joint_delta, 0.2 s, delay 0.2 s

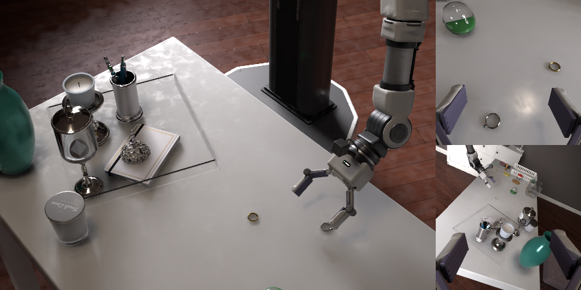R joints 127 8 61 66 -90 40, 672 -112 453, -6 95 -30, 90 18 40, 96. L joints 105 67 72 90 -42 26, 537 700 51, 86 -5 -50, -7 -100 -1, 96. Torso joints 667. Camera 1215 1320 1148, -42 -57 -71, -78 63 -5

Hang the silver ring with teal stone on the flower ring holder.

R499499499500500501500 L506525508536542490500
